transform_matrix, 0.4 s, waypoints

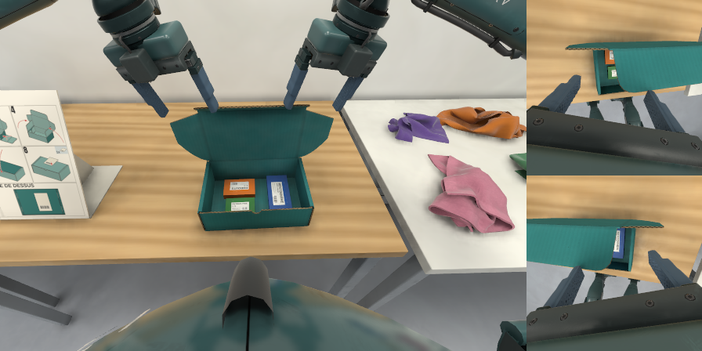R 479 -118 277, 12 25 -96, 26 -94 -21, 98. L 474 117 277, 12 -25 -96, -25 -94 21, 97. Base. Head -3 47. Camera 109 -4 476, 69 -3 -73, -5 -100 0
right matrix: 0.958 0.258 0.122 0.479 0.223 -0.943 0.248 -0.118 0.179 -0.210 -0.961 0.277; gripper: 0.098
left matrix: 0.961 -0.249 0.123 0.474 -0.213 -0.945 -0.249 0.117 0.179 0.213 -0.961 0.277; gripper: 0.097
base: 0.000 0.000 0.000
head: -0.048 0.812

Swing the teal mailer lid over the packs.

right matrix: 0.960 0.255 0.117 0.476 0.223 -0.947 0.230 -0.118 0.170 -0.194 -0.966 0.230
left matrix: 0.962 -0.245 0.122 0.471 -0.211 -0.947 -0.244 0.118 0.175 0.209 -0.962 0.234
head: -0.051 0.811
